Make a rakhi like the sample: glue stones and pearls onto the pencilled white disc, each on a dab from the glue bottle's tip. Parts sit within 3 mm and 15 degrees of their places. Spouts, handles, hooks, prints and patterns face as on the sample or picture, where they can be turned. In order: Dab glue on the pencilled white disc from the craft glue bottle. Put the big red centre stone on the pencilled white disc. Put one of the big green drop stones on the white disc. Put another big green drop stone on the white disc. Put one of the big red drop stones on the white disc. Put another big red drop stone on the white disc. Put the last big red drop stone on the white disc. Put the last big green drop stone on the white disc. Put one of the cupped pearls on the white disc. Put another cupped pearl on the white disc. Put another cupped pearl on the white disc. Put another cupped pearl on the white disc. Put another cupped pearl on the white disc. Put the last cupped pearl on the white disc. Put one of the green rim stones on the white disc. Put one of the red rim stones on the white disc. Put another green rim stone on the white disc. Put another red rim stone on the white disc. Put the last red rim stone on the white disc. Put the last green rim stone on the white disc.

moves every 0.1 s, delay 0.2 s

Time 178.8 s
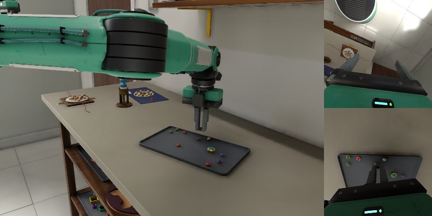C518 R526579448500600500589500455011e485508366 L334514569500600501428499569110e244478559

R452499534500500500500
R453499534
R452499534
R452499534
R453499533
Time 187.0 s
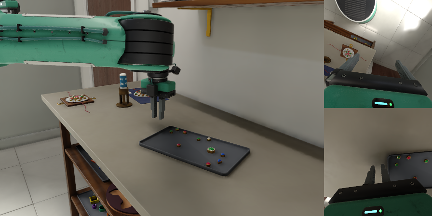C518 R498579472500600500582500443018e488509381 L334514569500600501428499569110e243478559

R547499465500502499500
R547500466500502500500
R544501469
R538503472500501500500
R526506480500502499500
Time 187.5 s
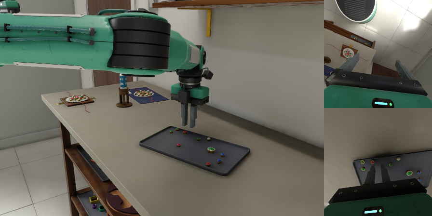C518 R522580454500600500580500440018e486508369 L334514569500600501428499569110e243478559

R515508488
R506505495
hold
R499499500
hold
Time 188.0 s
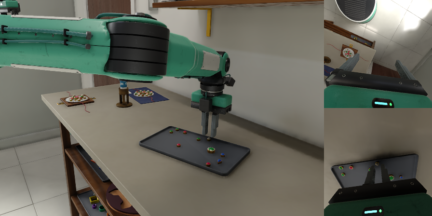C518 R534583445500600501579500439018e485510367 L334514569500600501428499569110e244478559

hold
hold
R498499501
hold
hold
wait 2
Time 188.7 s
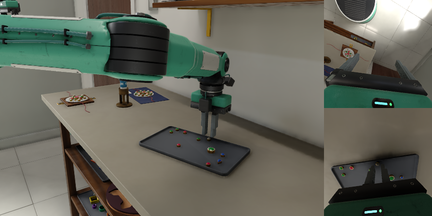C518 R534583445500600500579500439018e485510367 L334514569500600501428499569110e244478559

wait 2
R499499500
hold
R499500500
R499504499
R499508499
R500510499
R500508500
R499504500
R499501500500500500491
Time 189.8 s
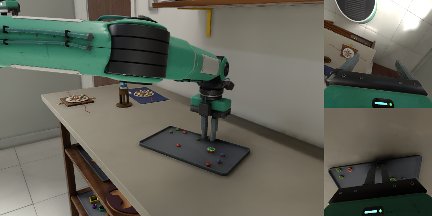C518 R534586445500600500579500439018e486511368 L334514569500600501428499569110e244478559

R499499499500501500500
R499499499500502500500
hold
hold
R499492500
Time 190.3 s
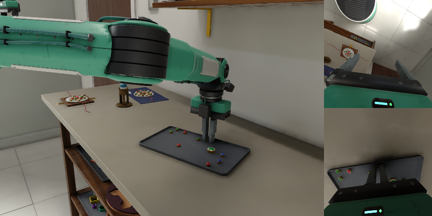C518 R534587445500600500578500438012e486511368 L334514569500600501428499569110e244478559

R497484501
R485479510500502500500e501490502
R472480520500504500500
R460486529500505500500
R455494533500506500500
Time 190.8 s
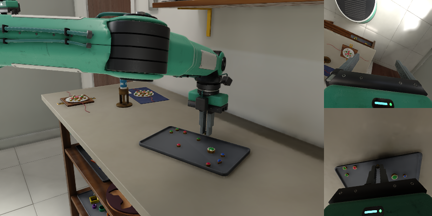C518 R531581448500600500577500436012e486509368 L334514569500600501428499569110e244478559

R452498535500508500500
R452499534500508500500
R453499534500508500500e504500525
R453499534500508500500e504498529 Le501496500
R452499534500508501500e504498533
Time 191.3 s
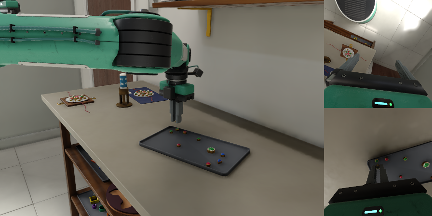C518 R508579466501600500568500427012e487508375 L334514569500600501428499569110e244478559

R453500534500507501500
R453498535501507500500
R452499534500508500500
R452499533500508500500
R453499534500508500500
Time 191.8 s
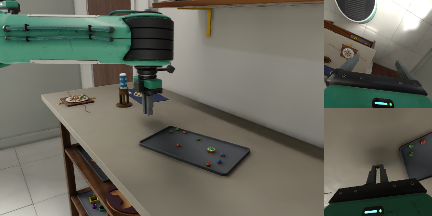C518 R484579485501600500558500418012e489508391 L334514569500600501428499569110e244478559

R454499534501508500500e494501545
R453499534501507500500e492499546
R453499533500507500500
R453500533500508500500
R453499534500508500500
